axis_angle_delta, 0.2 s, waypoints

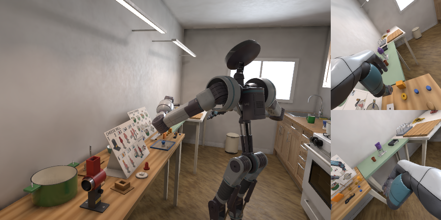R 655 -294 1025, 1 79 -61, 97 -16 -18, 0, tips 30 54 100, 26 59 153, 8 54 93. L 814 93 1037, 21 -9 -97, -80 55 -23, 53, tips 22 -22 153, 30 -96 154, 6 -96 154. Base. Camera -937 1157 1453, 86 -49 -17, -49 -87 4

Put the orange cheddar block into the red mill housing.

right position: 0.0 0.0 0.0; rotation: 0.91 -0.40 -0.08 0.1; thumb: 0.0 0.1 0.0; index: 0.0 0.1 0.0; middle: 0.0 0.0 0.0
left position: 4.8 -1.1 -8.6; rotation: 0.37 0.64 -0.67 16.6; gripper: 5.7; thumb: 0.0 0.2 0.0; index: 0.0 -0.2 0.0
base: 0.0 0.0 0.0
